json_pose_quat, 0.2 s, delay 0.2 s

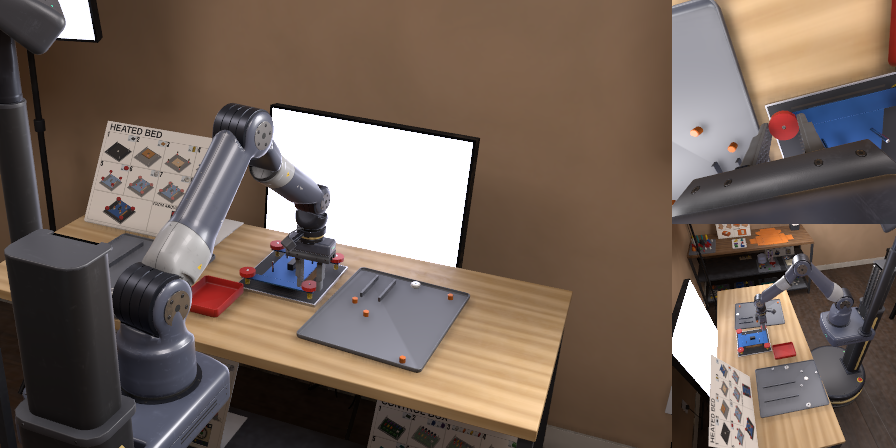R 576 -87 49, 0 0 -100, -3 100 0, 39. Base. Camera -966 -744 976, 85 33 -42, 37 -93 3
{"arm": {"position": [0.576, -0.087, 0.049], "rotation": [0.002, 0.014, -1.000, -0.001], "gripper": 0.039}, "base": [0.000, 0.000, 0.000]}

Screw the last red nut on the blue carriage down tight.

{"arm": {"rotation": [0.003, 0.031, -1.000, -0.001], "gripper": 0.054}}
